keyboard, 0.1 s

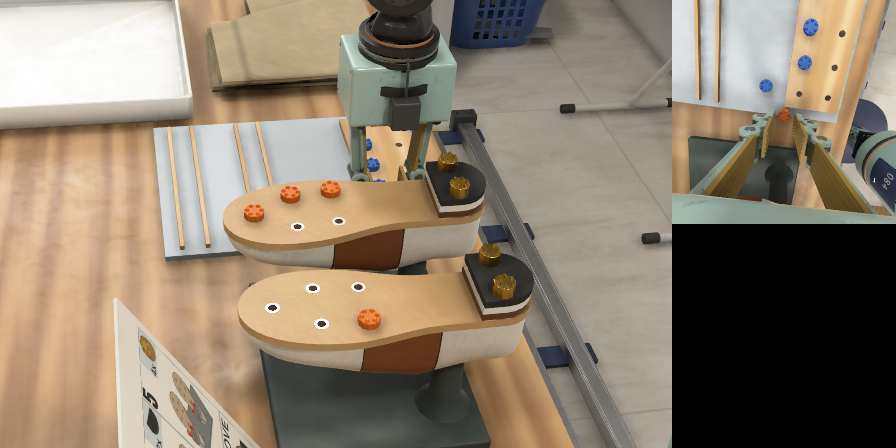R 98 831 1072, 0 100 0, 98 0 18, 33. Base. Camera 1737, 3 62 79, 100 -5 0

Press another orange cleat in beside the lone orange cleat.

> f2
